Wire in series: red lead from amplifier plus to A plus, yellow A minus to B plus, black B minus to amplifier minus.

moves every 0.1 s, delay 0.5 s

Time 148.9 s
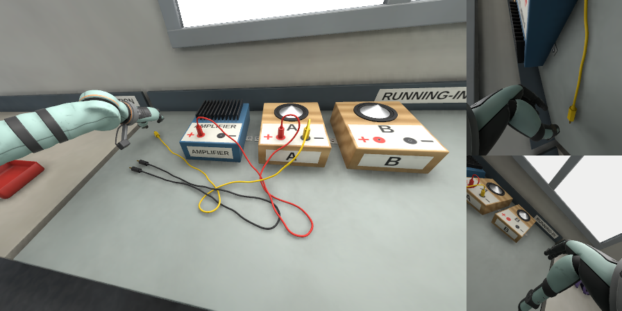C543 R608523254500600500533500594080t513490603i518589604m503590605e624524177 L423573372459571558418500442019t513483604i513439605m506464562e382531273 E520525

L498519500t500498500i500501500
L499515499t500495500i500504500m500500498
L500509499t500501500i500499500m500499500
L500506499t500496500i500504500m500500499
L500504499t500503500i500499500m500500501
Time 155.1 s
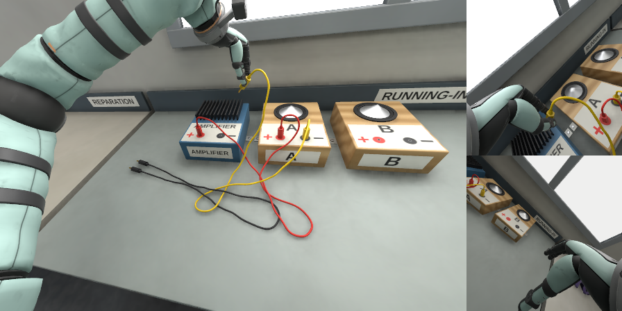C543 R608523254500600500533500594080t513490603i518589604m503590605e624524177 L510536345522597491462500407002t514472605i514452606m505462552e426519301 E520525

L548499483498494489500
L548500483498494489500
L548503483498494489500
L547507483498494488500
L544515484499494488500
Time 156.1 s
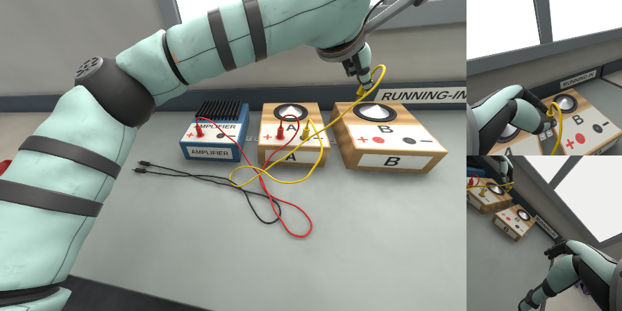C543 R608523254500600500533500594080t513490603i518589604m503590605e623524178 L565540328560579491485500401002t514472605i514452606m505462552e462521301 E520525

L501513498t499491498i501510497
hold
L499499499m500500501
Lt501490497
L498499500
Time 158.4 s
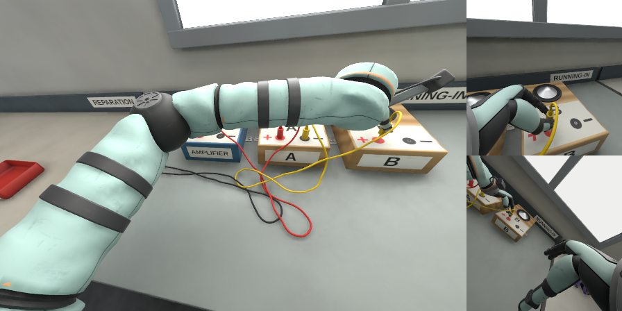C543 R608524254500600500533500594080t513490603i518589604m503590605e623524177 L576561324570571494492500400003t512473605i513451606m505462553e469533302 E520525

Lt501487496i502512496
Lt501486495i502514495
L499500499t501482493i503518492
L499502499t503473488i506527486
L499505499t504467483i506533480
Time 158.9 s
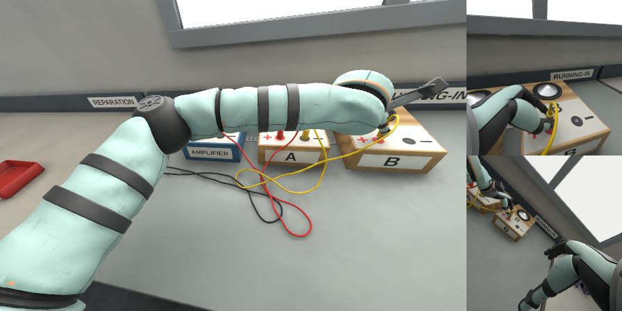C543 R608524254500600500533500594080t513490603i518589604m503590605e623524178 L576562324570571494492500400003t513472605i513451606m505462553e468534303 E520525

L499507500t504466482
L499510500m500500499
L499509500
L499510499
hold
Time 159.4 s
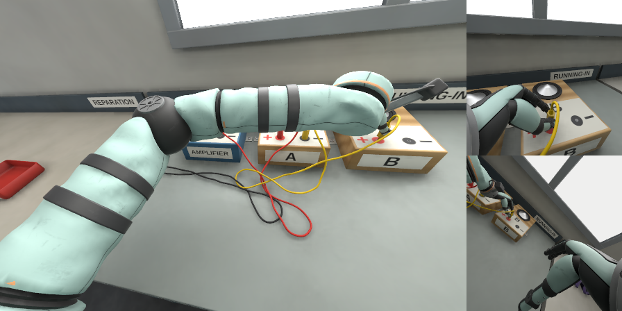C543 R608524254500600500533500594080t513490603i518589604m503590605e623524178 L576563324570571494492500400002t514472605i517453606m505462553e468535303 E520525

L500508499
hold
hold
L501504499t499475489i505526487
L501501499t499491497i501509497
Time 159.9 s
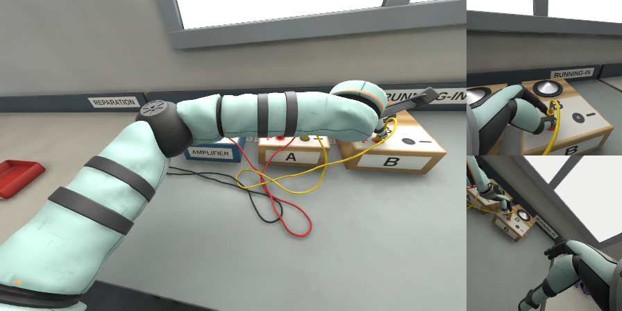C543 R608524254500600500533500594080t513490603i518589604m503590605e624524178 L576566325571570494492500400001t517471604i514452606m505462553e469537304 E520525

L500499499t500501500i500499500e502497499
L500497500t500501500i500499500e502496499
L500496499t500501500i500498500
L499494499t500501500i500498500
L498490499t499504499i500494499m500500501
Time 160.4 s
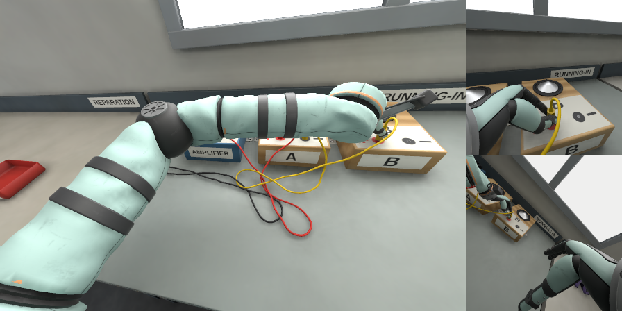C543 R608524254500600500533500594080t513490603i518589604m503590605e624524178 L576566325571570494492500400001t519471604i513452606m505462553e469536303 E520525

L498487499t498502499i500497499m500500502
L498487499i500498500
L499489499t497498500m500502504
Lt497498500m500501503
Lt497498501m500502504
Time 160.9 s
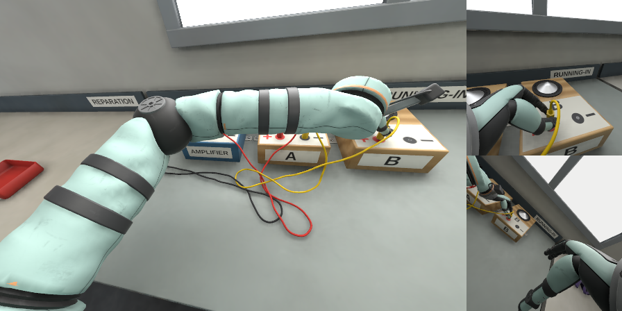C543 R608523254500600500533500595080t513490603i518589604m503590605e623524177 L576564324570571494492500400006t519474605i513450606m505462553e468534302 E520525

Lm500500506
Lt498496500i500506499
Lt499495500i500506500
Lt499494500i500506500
Li500505500
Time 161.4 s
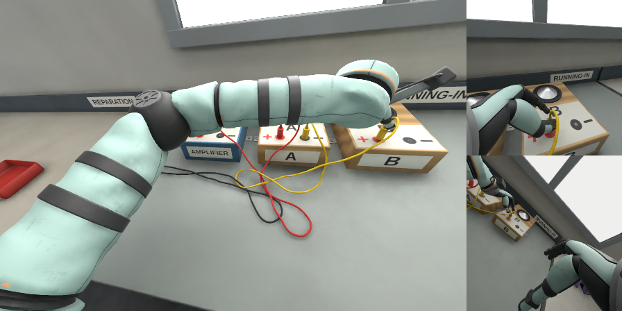C543 R608523254500600500533500594080t513490603i518589604m503590605e623524177 L576559324570571494492500400007t515475604i513447606m505464557e469532302 E520525

Lt500498500i501506500
Lt500500499i501506499
Lt500492498i501507498
Lt501485495i502513495m500500498
Lt502480493i503517492m500500497
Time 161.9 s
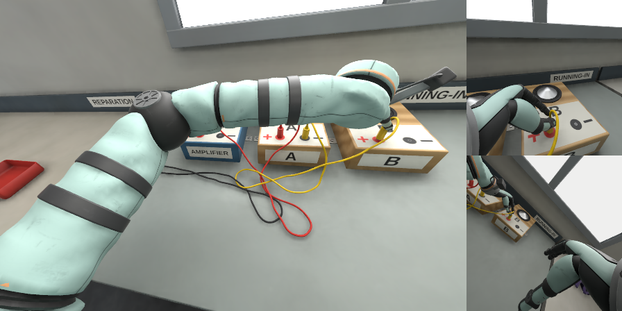C543 R608523254500600500533500594080t513490603i518589604m503590605e623524177 L576560324570571494492500400000t513470605i513452606m505464562e469532302 E520525

hold
L499500500m500500497
L499503500m500500497
L500506499
L500509499m500500497
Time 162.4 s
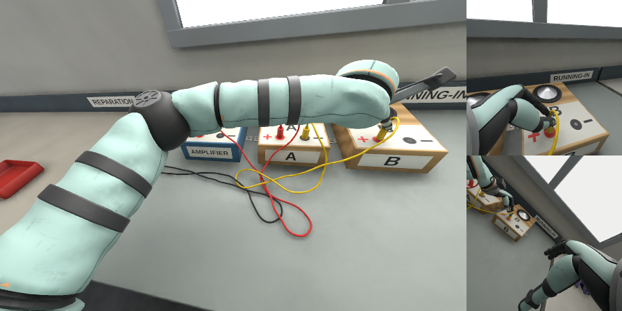C543 R608523254500600500533500594080t513490603i518589604m503590605e623524178 L576560324570571494492500400000t513469605i514456606m505464561e469532302 E520525

L501512500
L502514500
L502515500m500500498
L503515500
L503514500
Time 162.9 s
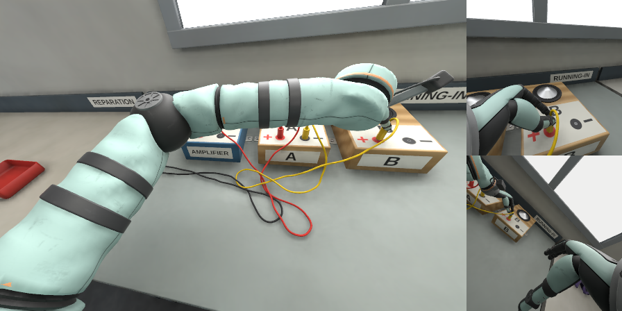C543 R608523254500600500533500594080t513490603i518589604m503590605e624524178 L577561325571570494492500400000t515468605i515455606m505464557e469533303 E520525

hold
Lm500499499
hold
hold
L503507499
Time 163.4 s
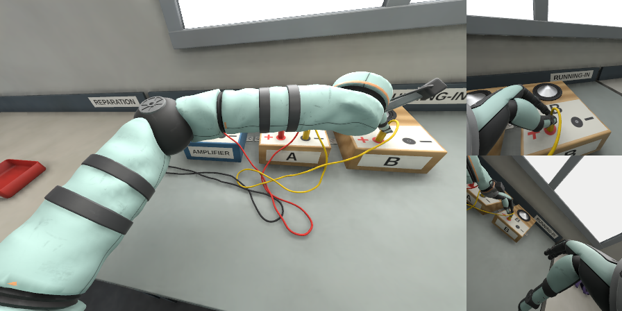C543 R608523254500600500533500594080t513490603i518589604m503590605e624524179 L577562325571570495492501400000t517469605i515456605m506463554e470535304 E520525

L503500499
L503496499
L502494499i502516493
Lt499488495i501508496m500500502
Lt499502499i499494500m500501506
Lt500512500i498484500
Lt501514500i499483500
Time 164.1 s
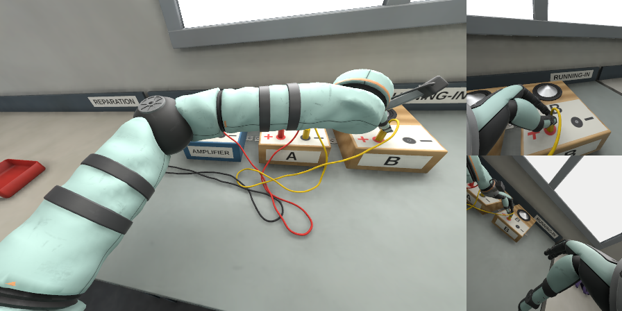C543 R608523254500600499533501594080t513490603i518589604m503590605e624524178 L577561325571571494492500400000t515469605i515456605m505462553e470534303 E520525

Lt501513500i499486500m500500502
Lt500506500i500494500m500500502
Lt500502500i500499500m500500504
hold
hold
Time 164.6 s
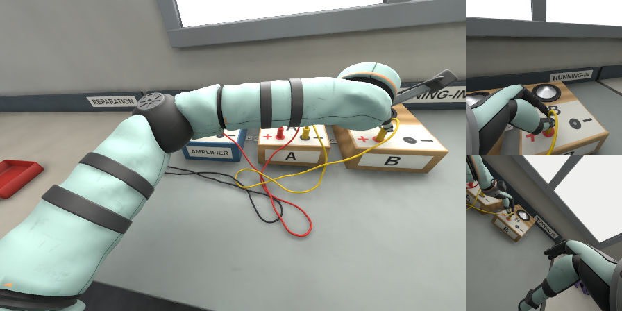C543 R608523253500600500533500595080t513490603i518589604m503590605e623524177 L577560324570571494492500400006t513474605i513448605m506464558e469533302 E520525

hold
hold
hold
L499499499
L498498499
L491491500e494494501
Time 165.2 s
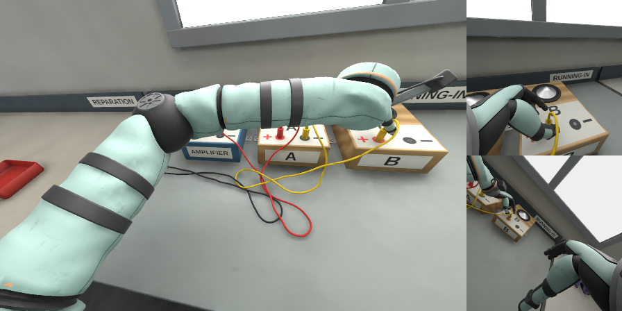C543 R608523254500600500533500594080t513490603i518589604m503590605e623524177 L577560324570571494492500400019t513483605i513439605m506464563e469533302 E520525

L483481501e487487502
L476470501500500503500
L471462501501501506500
L468459501501502510500
L465461501501503513500
L458471501501503514500
L451483501502503515500
L448491501502503515500
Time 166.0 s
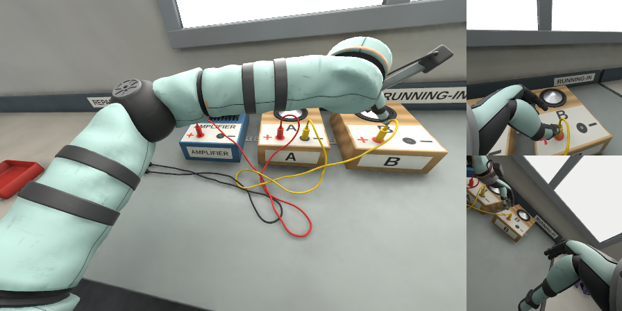C543 R608523254500600500533500594080t513490603i518589604m503590605e623524177 L568549325567574494491500400019t513483605i513439605m506464563e461525303 E520525

L447495501501503515500
L447497501502503515500
L447498501502503515500
L447499501502503515500
L447499502502503515500
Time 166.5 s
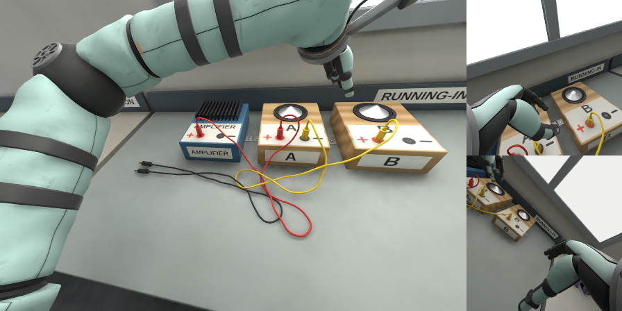C543 R608523254500600500533500594080t513490603i518589604m503590605e623524178 L544537326546589494486501401019t513483605i513439605m506464563e446513301 E520525

L447499502503503515500
L447499501503503515500
L446499501503503515500
L446499501503503515500
L447499501503503515500
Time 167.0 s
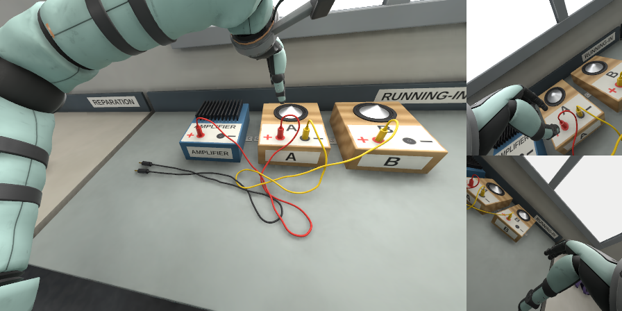C543 R608523254500600500533500595080t513490603i518589604m503590605e624524177 L515537327521598496480500402019t513483605i513439605m506464563e427510297 E520525

L447500501503502515500
L447500501504502515500
L447499501504503515500
L447500501504503514500
L448503501504502514500
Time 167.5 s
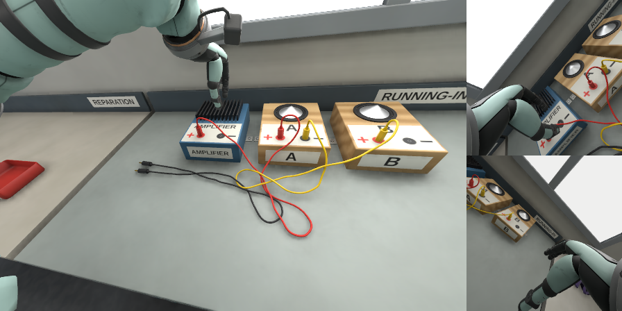C543 R608523254500600500533500595080t513490603i518589604m503590605e624524178 L485536328494600502474501404019t513483605i513439605m506464563e410510290 E520525

L449509501504502515500
L450514501505503515500
L454522500505503514500
L458530499505503514500
L464537499505503514500
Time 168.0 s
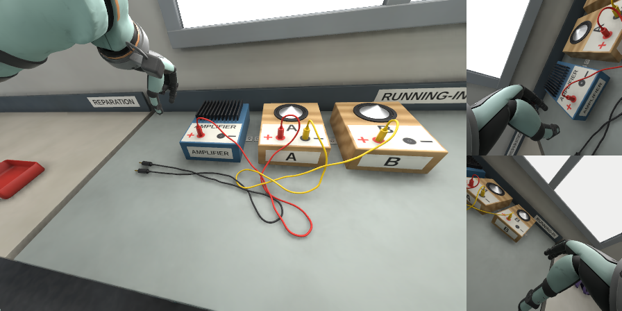C543 R608523254500600500533500594080t513490603i518589604m503590605e624524178 L456537329469594511469501405019t513483605i513439605m506464563e393515280 E520525

L471542500505502513500
L478543500504502511500
L483541499504502509500
L488534499503502506500
L491525499501501503500
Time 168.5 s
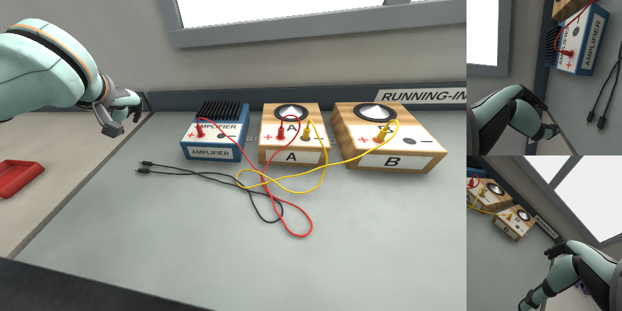C543 R608523254500600500533500594080t513490603i518589604m503590605e624524178 L431552330446581522463500407019t513483605i513439605m506464563e380522265 E520525

L495513499
L498504499
hold
hold
hold
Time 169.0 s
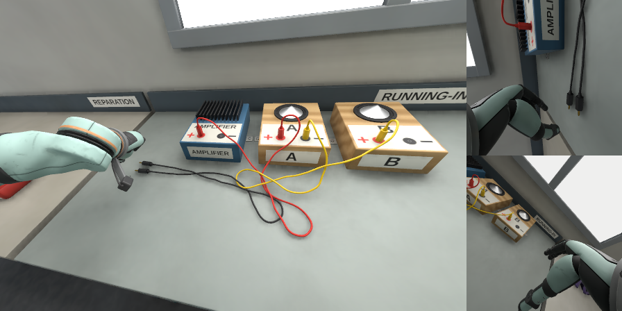C543 R608523254500600500533500594080t513490603i518589604m503590605e624524178 L422572330435571528460500408019t513483605i513439605m506464563e377524261 E520525

hold
L500499499
L501499499
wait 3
L506503497501496500500t500498500
L512509496501492500500t500494499i500505499m500500499
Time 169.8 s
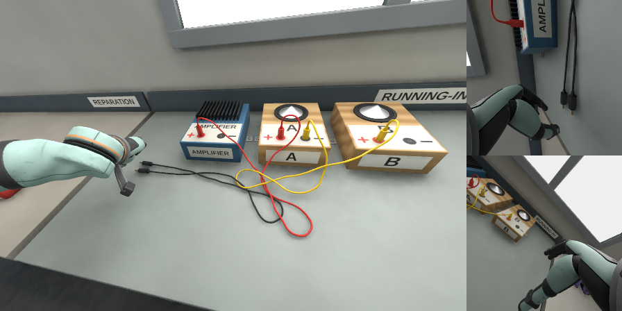C543 R608523254500600500533500594080t513490603i518589604m503590605e624524178 L422573330435571528460500408019t513483605i513439605m506464563e377524261 E520525

L512516497500490500500t500497500i500502500
L508519498500489500500t500498500
L504517498500491500500t500495499i500504499m500500498e515504523
L501513498500495500500t500499500i500501500m500500501
L500508499500498500500t500495499i500505499m500500499
L500506499t500502501i500499501m500500501
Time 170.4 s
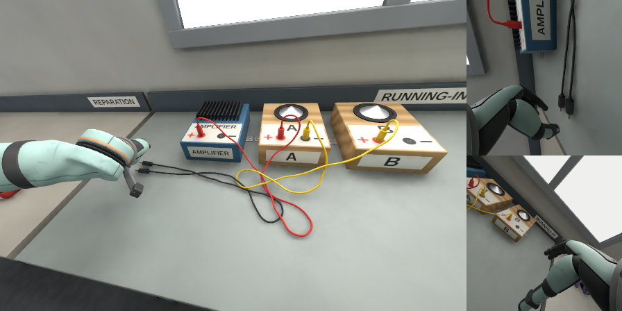C543 R608523254500600500533500594080t513490603i518589604m503590605e624524178 L425577329433571523467501406015t513480604i513441605m506464562e381526270 E520525

L500505499
L499503499
L499501499t500502500
L499501500t501502500i500499500
L499501500
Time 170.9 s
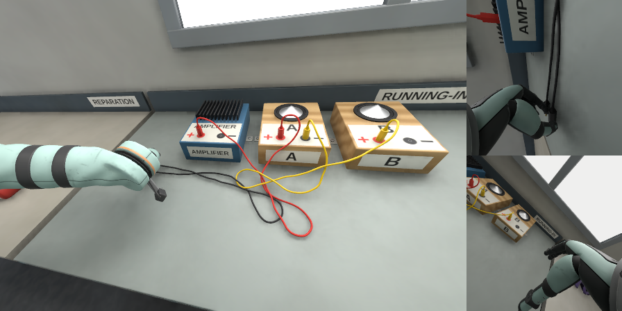C543 R608523254500600500533500594080t513490603i518589604m503590605e624524178 L427585329431571516478500402010t513476604i513444605m506464561e385527276 E520525

Lt501497500i500502500
Lt501495500i500504500
hold
Lt501495500i500505500
Lt501495500i501506500
Li501506500
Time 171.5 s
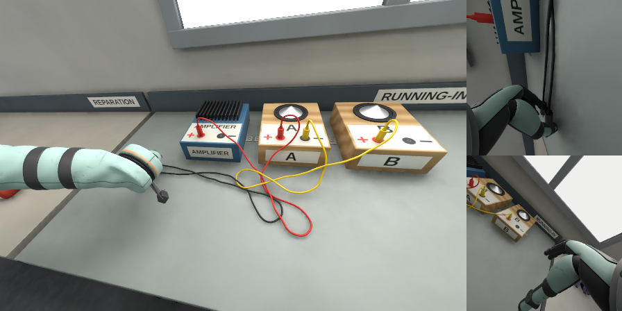C543 R608524254500600500533500594080t513490603i518589604m503590605e624524178 L427586329431571516478501402012t512478604i512443605m506464562e385528277 E520525

Lt501495500i501508499
Lt501495500i501509499
Lt501499500i501506499
Lt501496498i501509497
Lt501493497i502512496m500500497
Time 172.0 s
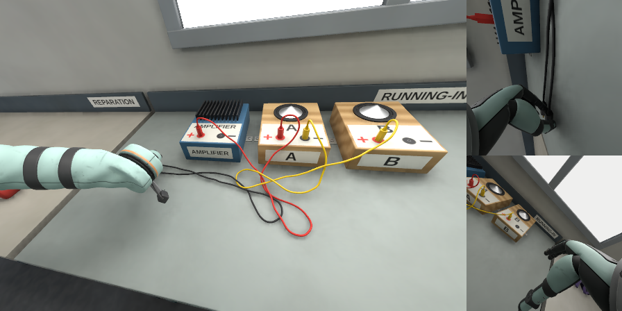C543 R608524254500600500533500594080t513490603i518589604m503590605e624524178 L427586329431571516478501402005t512472605i512445606m506464562e385528277 E520525

L498500499
L498497498t501492498
L498490498499500498500m500500497
L499482499499500495500t500493498i501508498
L499473499498501490500t500494499i501505499m500500497
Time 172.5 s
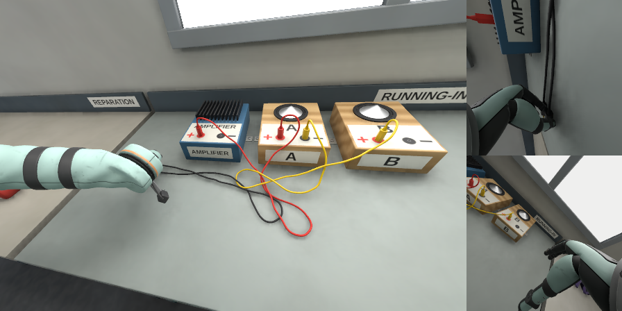C543 R608523254500600500533500594080t513490603i518589604m503590605e624524178 L427586329431571516478501402003t512471604i513447606m506464562e385528277 E520525

L498467499497502485500
L497467499496502483500m500500499
L497471500496502484500t500494498
L498482500497502490500
L499493500499501496500t501493497i501506498m500500501
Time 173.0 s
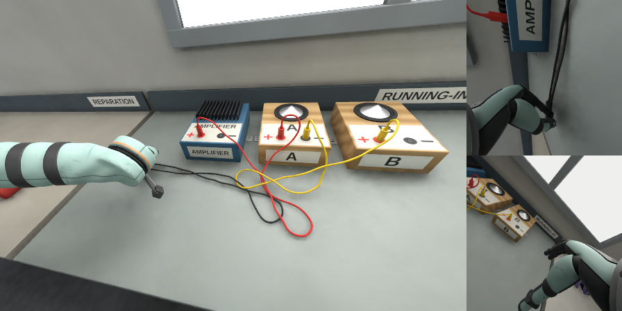C543 R608523254500600500533500594080t513490603i518589604m503590605e624524177 L427579329437576515478500403003t513471605i513449606m506463557e382525271 E520525

Li501507498
L500499499t501492498i501508498m500500499
Lt500491498i501509498m500499498
L500496498t500489497i501511497
L504483499500500498500t501484494i502516494
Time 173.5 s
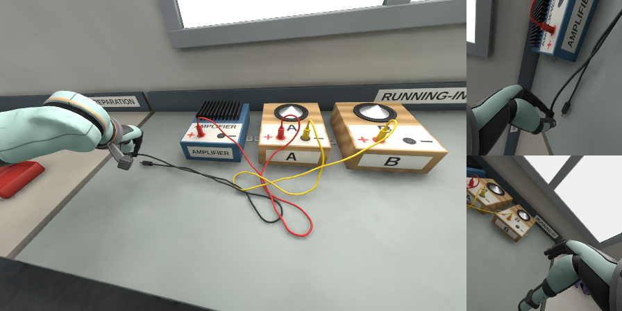C543 R608523254500600500533500594080t513490603i518589604m503590605e624524178 L427568329456589512474500403002t513471605i513449606m506463556e377524261 E520525

L509467499499501495500t501482493i503517493m500500498
L515456499498501492500t501482493i503518493
L520452498497501490500
L529455498497501490500
L537461498497501490500
